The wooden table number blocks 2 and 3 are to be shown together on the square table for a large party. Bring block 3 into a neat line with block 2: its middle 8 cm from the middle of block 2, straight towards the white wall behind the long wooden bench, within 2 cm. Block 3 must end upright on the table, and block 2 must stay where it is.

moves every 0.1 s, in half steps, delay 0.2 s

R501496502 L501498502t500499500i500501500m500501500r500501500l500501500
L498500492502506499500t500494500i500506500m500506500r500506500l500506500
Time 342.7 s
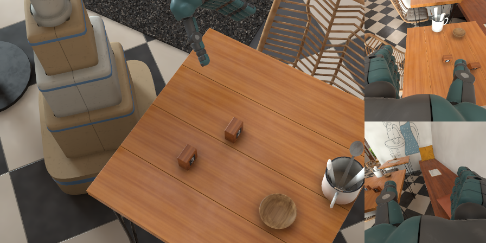C561 R324835390573512433432519429156t500404681i543593684m514593684r486593684l457593684e271803513 L506833499567558453439505421156t500597680i543407683m514407683r486407683l457407683e449791611

L492504480502512499500t500488500i500512500m500512500r500512500l500512500
L485508465504522499500t500488500i500512500m500512500r500512500l500512500
L478512450506530498500t500490500i500511500m500511500r500511500l500511500
L475516441508534498500t500490499i500511500m500511500r500511500l500511500
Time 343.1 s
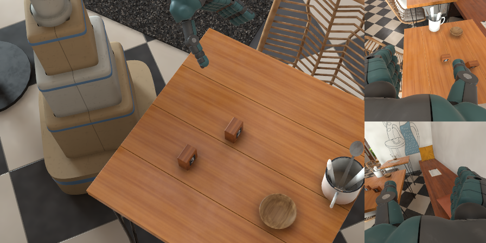C561 R324835390573512433432519429156t500404681i543593684m514593684r486593684l457593684e271803513 L505834496564558449435506425148t500589681i543415684m514415684r486415684l457415684e449792611

L472518437508536498500t500490499i500511500m500511500r500511500l500511500
L472520437508538498500t500490500i500511500m500511500r500511500l500511500
L473522439508538498500t500489500i500511500m500511500r500511500l500511500
L474526437510536497500t500489500i500511500m500511500r500511500l500511500
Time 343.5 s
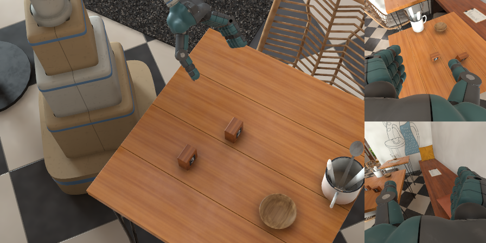C561 R324835390573512433432519429156t500404681i543593684m514593684r486593684l457593684e271803513 L499838483551560438418512444122t500577681i543429684m514429684r486429684l457429684e452796605

L474526437508536498500t500489500i500511500m500511500r500511500l500511500
L474526437508536500500t500489500i500511500m500511500r500511500l500511500
L475526441508536500500t500489500i500504500m500504500r500504500l500504500
L476528443508534500500t500490500i500505500m500505500r500505500l500505500
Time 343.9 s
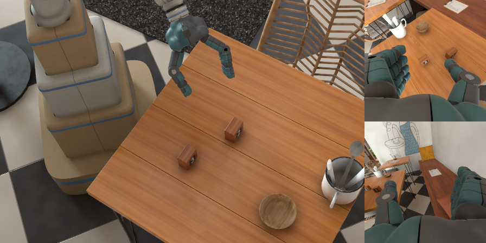C561 R324835390573512433432519429156t500404681i543593684m514593684r486593684l457593684e271803514 L494844468535563431407517468098t500566681i543442684m514442684r486442684l457442684e456800596

L477530446508534498500t500498500i500502500m500502500r500502500l500502500
L478530448508534498500t500490499i500507499m500507499r500507499l500507499
L478530448508532500500t500497500i500502500m500502500r500502500l500502500
L480532450508532500500t500491500i500504500m500504500r500504500l500504500
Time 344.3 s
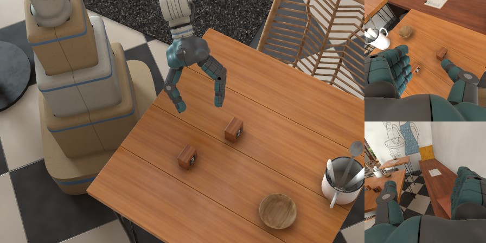C561 R324835390573512433432519429156t500404681i543593684m514593684r486593684l457593684e271803514 L488851456519567428402521493085t500558681i543447684m514447684r486447684l457447684e462804585

L481534451508532498500t500500499i500499500m500499500r500499500l500499500
L481534453508532498500t500501500
L480534456508530500500
L484530463506528500500
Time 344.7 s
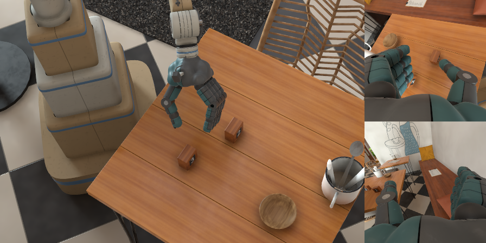C561 R324835390573512433432519429156t500404681i543593684m514593684r486593684l457593684e271803514 L484859444503571429404522518077t500553680i543450684m514450684r486450684l457450684e465807573

L487526471506524498500
L491520478504518499500
L493514485502512499500
L498506492502508499500
